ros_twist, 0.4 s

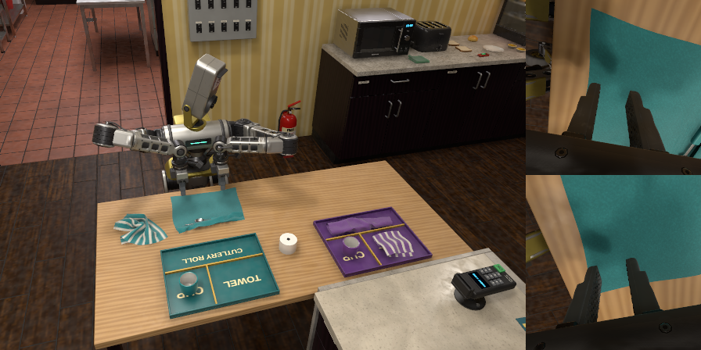R 256 -103 54, 8 -1 -100, 100 0 8, 28. L 258 73 54, 7 0 -100, 100 0 7, 28. Base. Camera 1707 -229 1178, -77 26 -58, 29 95 4

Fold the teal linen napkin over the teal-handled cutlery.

right_twist: {linear: {x: -0.028, y: -0.003, z: -0.003}, angular: {x: 0.00, y: 0.15, z: 0.00}}
right_gripper: {position: 0.028}
left_twist: {linear: {x: -0.029, y: 0.001, z: -0.003}, angular: {x: 0.00, y: 0.14, z: 0.00}}
left_gripper: {position: 0.029}
cmd_vel: {linear: {x: 0.000, y: 0.000}, angular: {z: 0.000}}
